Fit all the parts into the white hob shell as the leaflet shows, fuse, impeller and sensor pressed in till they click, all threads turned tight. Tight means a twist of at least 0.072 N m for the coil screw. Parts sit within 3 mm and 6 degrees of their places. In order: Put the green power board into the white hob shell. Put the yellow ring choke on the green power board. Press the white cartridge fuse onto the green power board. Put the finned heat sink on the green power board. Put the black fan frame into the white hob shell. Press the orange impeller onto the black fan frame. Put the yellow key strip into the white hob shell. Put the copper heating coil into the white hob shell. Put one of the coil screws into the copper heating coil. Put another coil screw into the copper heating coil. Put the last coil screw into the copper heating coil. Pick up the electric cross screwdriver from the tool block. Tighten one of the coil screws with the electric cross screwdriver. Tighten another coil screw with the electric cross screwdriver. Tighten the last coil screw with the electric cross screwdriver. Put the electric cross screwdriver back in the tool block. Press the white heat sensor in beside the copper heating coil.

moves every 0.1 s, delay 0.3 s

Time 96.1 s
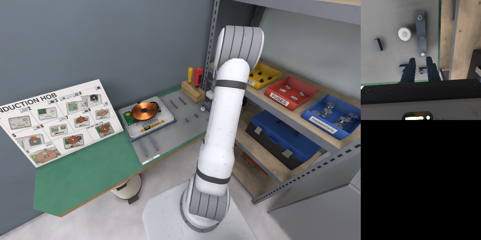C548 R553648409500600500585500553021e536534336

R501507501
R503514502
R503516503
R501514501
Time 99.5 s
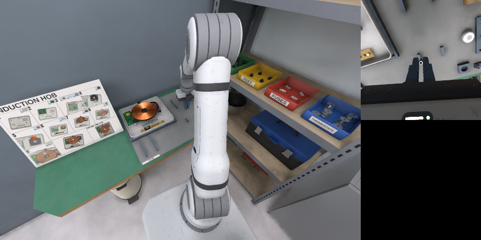C548 R509640400501600500595499530008e518526326

R448500488499509500500
R447500488500509501500
R447500488500509501500
R448499488500509500500
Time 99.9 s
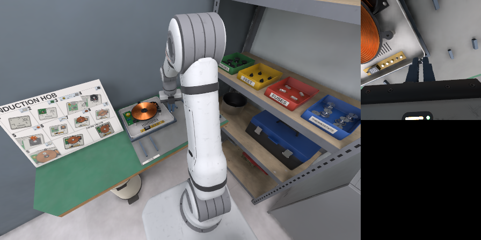C548 R487640395501600500599499516008e510526323

R448500488500509500500
R448500488500510501500
R448499488500510501500
R450499489500509501500
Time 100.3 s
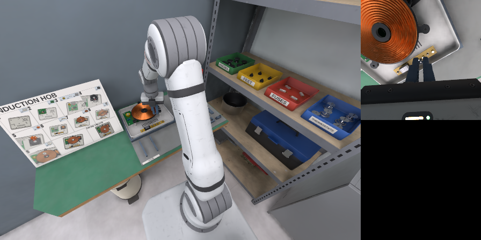C548 R464640389501600500600499503008e501527322

R454501489500508500500
R468506493500505500500
R482510496500503500500
R493508499500501501500
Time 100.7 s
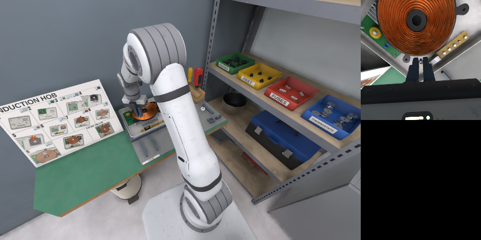C548 R443640384500600500599500489008e491530322

hold
hold
hold
hold
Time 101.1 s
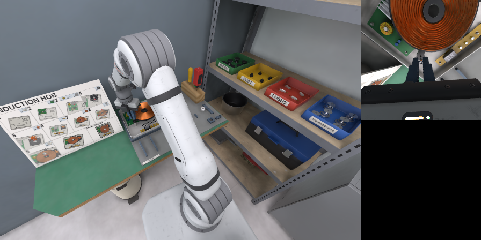C548 R435643383500600500599500486008e485533323

hold
R500502500
R500504501
R500505501
R500505500
R500506499
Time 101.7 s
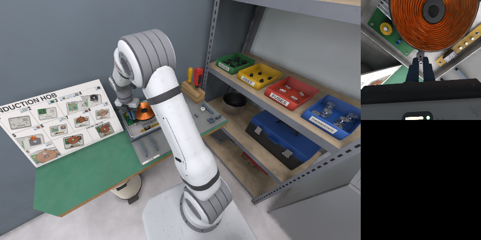C548 R436643383500600500599500486008e485533323

R500506500
R500505500
R500504500
R500504500
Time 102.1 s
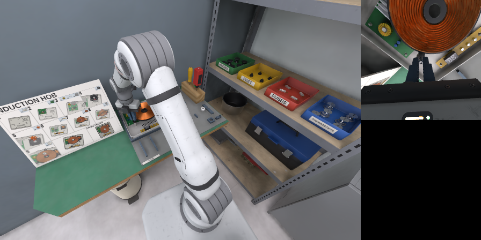C548 R435646383500600500599500486008e485534324

R500505500
hold
R500500500
hold
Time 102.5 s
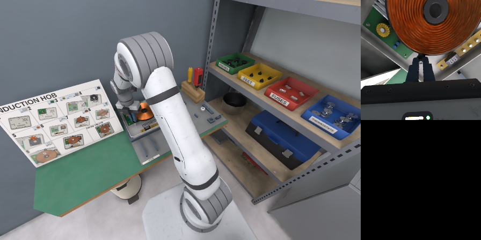C548 R435648383500600500599500486008e484535325

hold
hold
hold
hold
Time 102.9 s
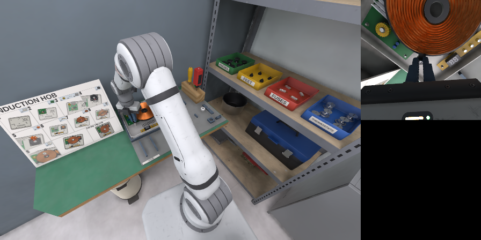C548 R435649383500600500599500486008e484535325

R500500500
hold
hold
hold
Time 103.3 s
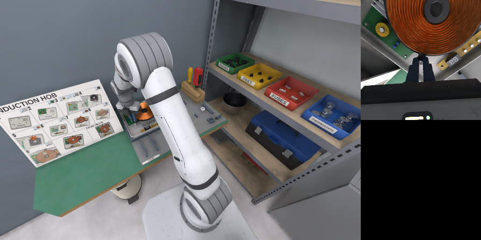C548 R435649383500600499599500486008e484535325

hold
R500500500500500500510
R500500500500500500507
hold
hold
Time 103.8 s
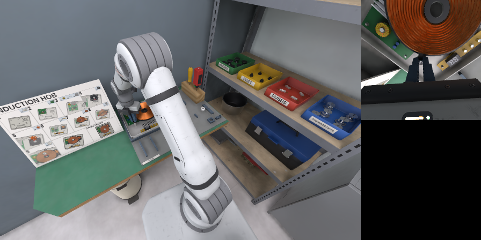C548 R435649383500600500599500486008e484535325

R500498500
R500496500
R500493500
R500492500
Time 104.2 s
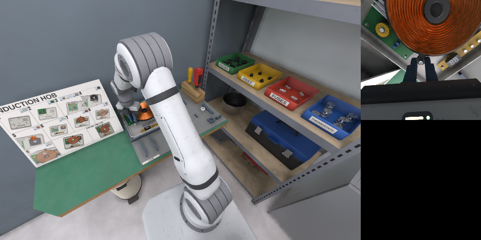C548 R435649383500600500599500486015e484535325

R500493500
hold
hold
hold
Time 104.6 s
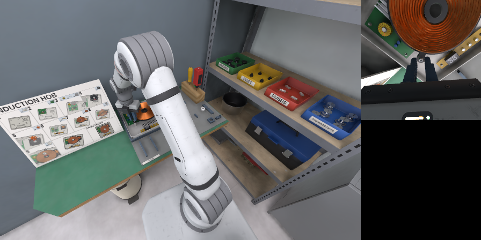C548 R435646383500600500599500486015e484534324

R510498503
R522496506500499500506
R535495511500497500500
R543497513500495500500
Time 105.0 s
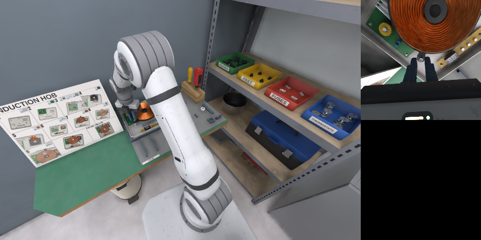C548 R436645383500600500599500486015e485534324

R549500515500494500500
R551500516500494500500
R551499516500494499500
R551500516500494499500
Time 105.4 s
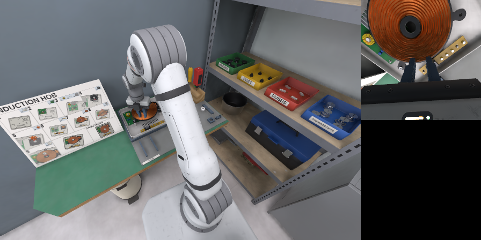C548 R451644388500600500600500491021e491531325

R551500516500494500500
R552500516500494500500
R552499516500494499500
R551499516500495499500
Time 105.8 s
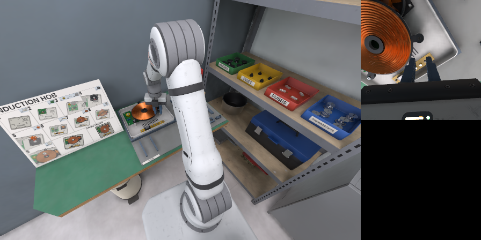C548 R473644395500600500600500500021e501529327

R551500516500495500500
R551500516500494500500
R551500516500494499500
R551500516500494499500
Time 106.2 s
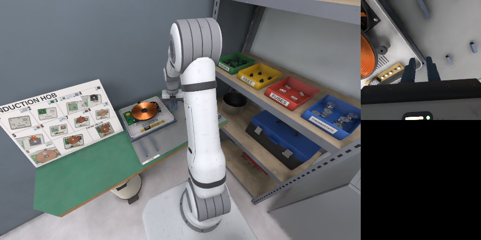C548 R497644403500600499600500509021e512529330

R551500516500494500500
R552500516500494500500
R551499517501494500500
R551499516500495499500
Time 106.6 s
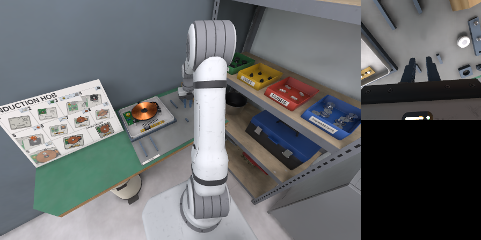C548 R516644409500600499599500517021e519530333

R549501515500495499500
R544502514500495500500
R529509509
R514514504
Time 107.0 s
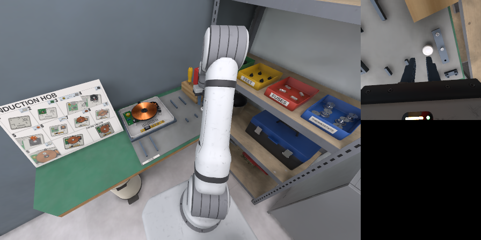C548 R538644415500600499597500525021e528534338

R504511502501499499500
R501504500
hold
hold
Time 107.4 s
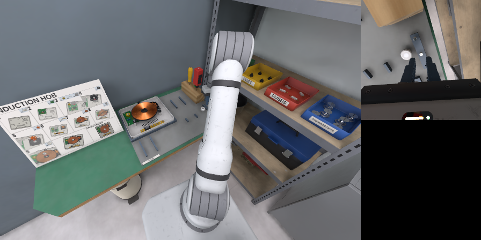C548 R549648419500600499596501528021e535538342

R499508500
R499515500
R499517500
R500513500
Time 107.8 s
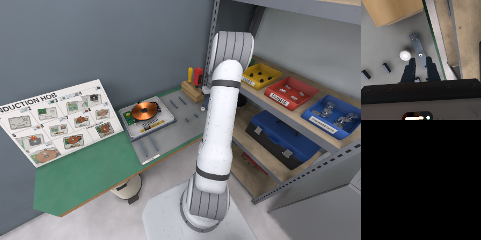C548 R549649419500600500596500529021e535538342

R500512499
R500511500
R500506500
hold
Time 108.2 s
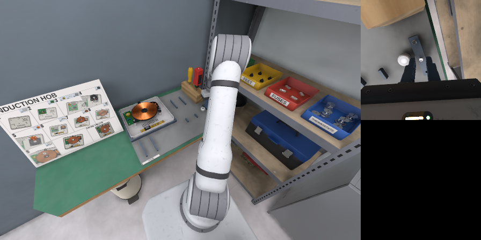C548 R548655419500600500596500529021e535540345

hold
R500500500500501500479
hold
hold
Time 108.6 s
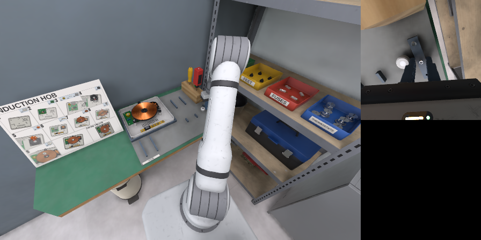C548 R548657419500600500596500529021e535542346

hold
hold
hold
hold
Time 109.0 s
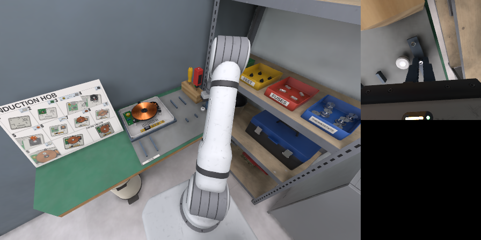C548 R548658419500600500596500528008e535542346

hold
R500495500
R500490500
R500483500
R498477500
R487469500
R474466501500499500500
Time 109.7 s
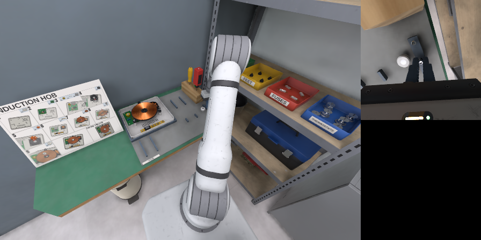C548 R548655419500600500596500528008e535541345

R460474502500498500500
R451486503499497500500
R445495503499496500500
R444498502500496500500
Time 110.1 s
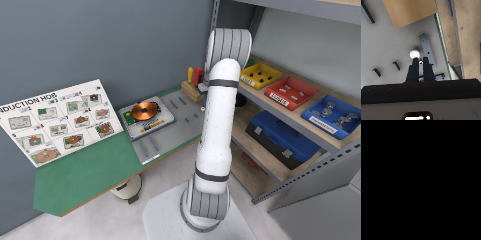C548 R541642419500600500596499529008e532536340

R444500502500496501500
R444500502500496501500
R444500503500496500500
R444500502500496500500
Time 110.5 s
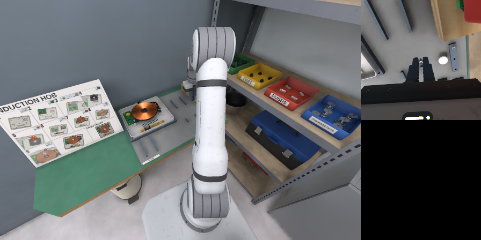C548 R515640420501600500594500535008e519535340

R445500502500496501500
R445500503500496501500
R444500502500496500500
R444500502500496500500
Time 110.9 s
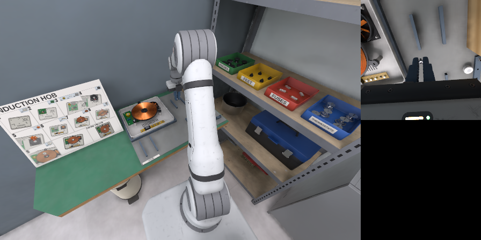C548 R494640421501600499592499540008e511537341

R444500503501496501500
R445500502501497501500
R444500502500497500500
R444499503500496500500
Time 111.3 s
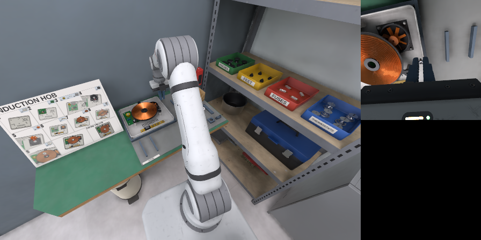C548 R471640422501600499589499545008e501541343

R446500503500496501500
R451501502500496501500
R465506501
R480510501
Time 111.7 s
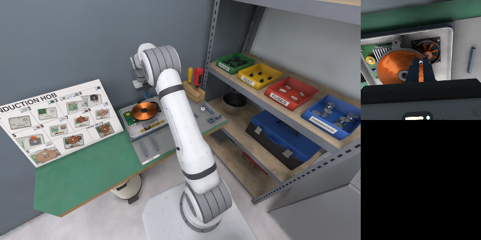C548 R447640423501600500587499550008e489548345

R493508501
R498503500
hold
hold
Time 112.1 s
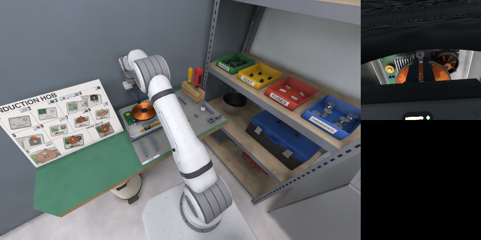C548 R434643424500600499585500552008e481556348

hold
R500502499501499498500
R500504499502499496500
R500505499502500497500
R500505500
R501505500
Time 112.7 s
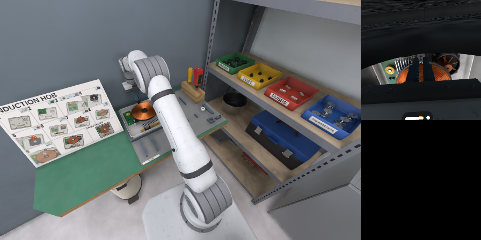C548 R434644423501600500585499552008e480556348

R501506500
R501505500
R500504500
R500504500
